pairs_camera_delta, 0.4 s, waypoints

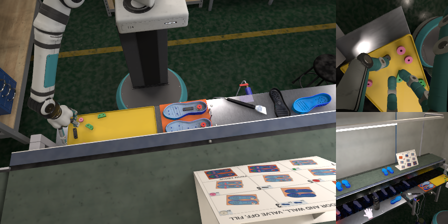R -463 55 1045, 0 34 94, 95 -31 11, 28, tips 0 -22 146, 111 -36 131, 13 18 147, -13 18 147, -112 -36 130. Base. Camera 1035, 0 -43 -90

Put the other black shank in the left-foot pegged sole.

position x=-1 y=+47 z=-15 rotation rx=-5.6 ry=+0.3 rz=+0.5 grip=-1 thumb thumb_x=+0 thumb_y=+1 thumb_z=+0 index index_x=+2 index_y=-1 index_z=-2 middle middle_x=+0 middle_y=+0 middle_z=-1 ring ring_x=+0 ring_y=-1 ring_z=+0 little little_x=-1 little_y=+0 little_z=+0
